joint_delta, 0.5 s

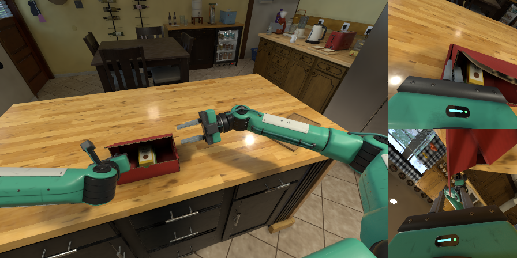R joints 63 57 -70 106 -28 42 39, 565 -119 187, 5 99 -15, -49 -10 -87, 40. L joints 94 35 -116 124 -164 81 116, 612 120 100, 88 0 -47, 6 -99 10, 3. Torso joints 681. Base. Head -17 39. Camera 137 -26 563, 74 -23 -63, -30 -96 0

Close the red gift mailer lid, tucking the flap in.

R452473541464590544475500 L499498500498502502500502 B500500500 E499500
